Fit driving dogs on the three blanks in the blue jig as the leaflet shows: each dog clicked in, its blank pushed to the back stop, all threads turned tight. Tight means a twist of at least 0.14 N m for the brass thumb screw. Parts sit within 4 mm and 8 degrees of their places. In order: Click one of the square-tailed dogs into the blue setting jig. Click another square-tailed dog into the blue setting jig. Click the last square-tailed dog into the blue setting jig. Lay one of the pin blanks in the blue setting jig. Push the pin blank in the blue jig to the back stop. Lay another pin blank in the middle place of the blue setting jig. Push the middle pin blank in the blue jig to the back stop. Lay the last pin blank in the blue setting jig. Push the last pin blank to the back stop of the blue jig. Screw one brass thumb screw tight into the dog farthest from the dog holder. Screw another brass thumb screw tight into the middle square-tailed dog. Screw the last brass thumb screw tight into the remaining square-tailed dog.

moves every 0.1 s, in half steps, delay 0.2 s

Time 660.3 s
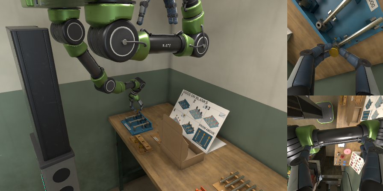C523 R511502427500600500580500560126t500425646i512574647m488574647e550526455 L487675594523597491409525533015t500517644i512485645m488484646e439596526

L506494501504634499500
L502494499504610499500i500519492m500515494
L498492497504572499500t500474487i500520491m500511496
Li500522491m500507498
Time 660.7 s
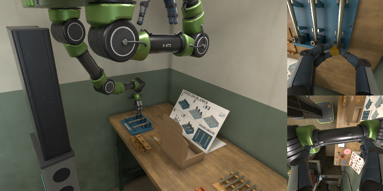C523 R512502427500600500580500560126t500425646i512574647m488574647e550526455 L488676594509597476464525590013t500517644i512484645m488489644e438597524

L492492499
L492492499502506499500m500504499
hold
hold
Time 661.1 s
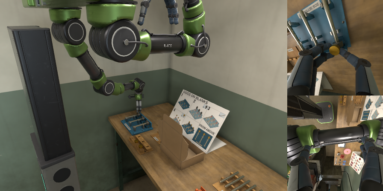C523 R512502426500600500580500560126t500425646i512574647m488574647e550525455 L489676594501597476493524597012t500517644i512483646m488492643e437598523

Lt500476488i500522490
Lt500488495i500512496m500502499
Lt500500499i500501500m500501500
Lt500501500i500499500m500499500
Lt500502500i500497500m500497500
